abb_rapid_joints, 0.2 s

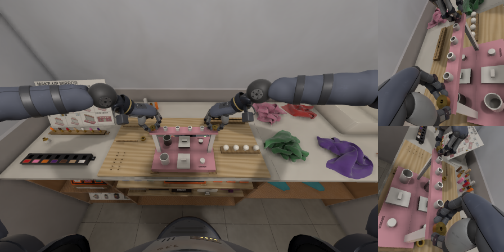R joints 117 45 -126 111 116 -33 -21, 490 -113 1044, 0 0 -100, 36 93 0, 17, tips 15 31 124, 23 62 125, 7 65 125, -10 43 56, -22 42 51. L joints 114 56 -121 116 97 -38 0, 490 160 1044, 1 1 -100, -57 82 0, 17, tips 16 -32 123, 24 -63 125, 7 -65 124, -10 -43 56, -22 -42 51. Torso joints 746. Base. Head 0 48. Camera 128 0 1455, 67 0 -74, 0 -100 0
T_ROB_R: MoveAbsJ [117.3,45.4,-126.3,110.8,116.0,-33.2,-20.7], vmax, fine, tool0;
T_ROB_R: g_MoveTo 16.9;
T_ROB_R: Set_thumb [15.2,31.4,123.8];
T_ROB_R: Set_index [23.5,61.9,124.9];
T_ROB_R: Set_middle [7.0,64.6,124.8];
T_ROB_R: Set_ring [-10.2,42.8,56.2];
T_ROB_R: Set_little [-21.8,41.6,51.2];
T_ROB_L: MoveAbsJ [113.9,56.0,-120.7,115.9,97.2,-38.0,-0.3], vmax, fine, tool0;
T_ROB_L: g_MoveTo 16.9;
T_ROB_L: Set_thumb [15.9,-31.9,123.3];
T_ROB_L: Set_index [23.7,-62.9,124.8];
T_ROB_L: Set_middle [6.6,-64.7,124.4];
T_ROB_L: Set_ring [-10.2,-42.7,55.5];
T_ROB_L: Set_little [-21.9,-41.5,50.6];
Set_torso [745.6];
Set_base [0.0,0.0,0.0];
Set_head [0.0,48.0];

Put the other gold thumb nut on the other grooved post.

T_ROB_R: MoveAbsJ [126.3,41.1,-137.0,115.6,103.9,-24.0,5.1], vmax, fine, tool0;
T_ROB_R: g_MoveTo 1.4;
T_ROB_R: Set_thumb [15.2,39.4,121.8];
T_ROB_R: Set_index [23.1,60.5,124.4];
T_ROB_R: Set_middle [6.4,56.6,121.8];
T_ROB_R: Set_ring [-10.6,42.3,55.7];
T_ROB_R: Set_little [-21.3,41.3,51.4];
T_ROB_L: MoveAbsJ [105.6,56.9,-110.4,110.8,108.9,-45.2,-23.3], vmax, fine, tool0;
T_ROB_L: g_MoveTo 1.5;
T_ROB_L: Set_thumb [16.3,-42.8,119.8];
T_ROB_L: Set_index [22.7,-56.7,122.9];
T_ROB_L: Set_middle [6.5,-60.1,122.8];
T_ROB_L: Set_ring [-10.4,-42.9,55.2];
T_ROB_L: Set_little [-21.2,-40.7,51.4];
Set_torso [743.7];
